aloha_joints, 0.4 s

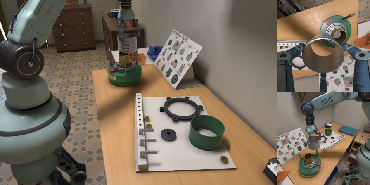R joints -40 33 73 -3 70 -4, 450 370 326, -1 0 -100, 70 71 -1, 103, tips 0 -61 147, 51 28 147, -51 28 147. Torso joints 315. Base. Camera 228 -729 644, 21 82 -53, 97 -26 -1
[-0.696, 0.577, 1.282, -0.054, 1.226, -0.078, 0.72, 0.000, -0.061, 0.147, 0.051, 0.028, 0.147, -0.051, 0.028, 0.147, 0.315, 0.000, 0.000, 0.000]

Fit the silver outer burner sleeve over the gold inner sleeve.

[-0.803, 0.742, 1.038, -0.056, 1.307, -0.122, 0.62, 0.000, -0.050, 0.147, 0.033, 0.019, 0.146, -0.033, 0.019, 0.146, 0.315, 0.000, 0.000, 0.000]
